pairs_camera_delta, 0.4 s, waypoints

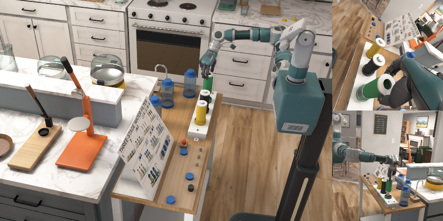R 239 -201 2107, -3 80 60, -57 48 -66, 46, tips 15 14 125, 24 75 125, 6 75 125, -10 42 56, -22 41 51. Base. Camera 2185, 2 -80 -60

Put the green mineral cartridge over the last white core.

position x=-1 y=+28 z=+20 rotation rx=+0.6 ry=-0.1 rz=+0.2 grip=-15 thumb thumb_x=+2 thumb_y=+23 thumb_z=-4 index index_x=-1 index_y=-11 index_z=-2 middle middle_x=+0 middle_y=-11 middle_z=-3 ring ring_x=+0 ring_y=+0 ring_z=+0 little little_x=+0 little_y=+0 little_z=+0 | base forward=+0 left=+0 turn_left=+0.0
